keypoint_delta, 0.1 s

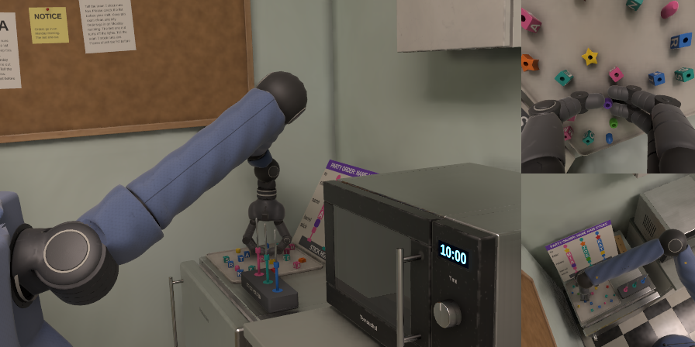R -11 585 1805, -5 100 0, -99 -5 13, 5, tips 0 -17 158, 15 9 159, -15 14 161. Base. Camera 597, -1 18 98, 100 5 0

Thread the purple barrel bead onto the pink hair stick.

R500490499495499501504500500t500502499i500500500m500496499 B500500500
